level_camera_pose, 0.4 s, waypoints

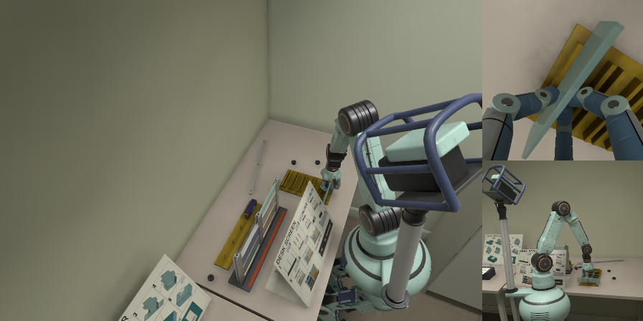R 340 1222 961, 0 100 0, -90 0 44, 4, tips 0 -12 146, 7 6 144, -7 6 144. Base. Camera 1266, -6 72 69, 100 8 0
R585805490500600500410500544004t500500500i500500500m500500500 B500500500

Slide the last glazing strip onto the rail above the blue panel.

R585803490500600500410500544000t500514492i485490489m513491491
